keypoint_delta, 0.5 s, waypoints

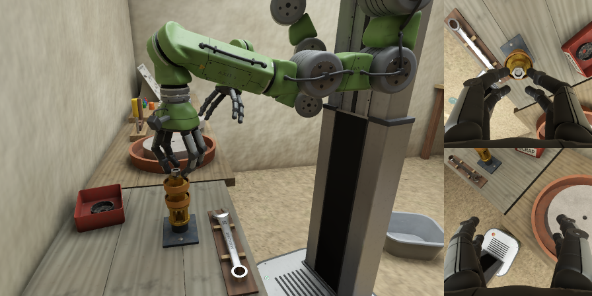R -9 241 937, -29 82 -49, -78 9 62, 126, tips 18 -74 147, 18 74 147, -18 74 147, -18 -74 147. L -97 263 574, 0 100 0, -91 0 41, 27, tips 18 21 147, 18 -21 146, -18 -21 147, -18 21 147. Base. Camera 425, 0 36 93, 100 1 0

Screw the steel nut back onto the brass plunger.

R500500500500500500500500500 L480500497505501448497500554t500500500i500500500m500500500r500500500 B500500500
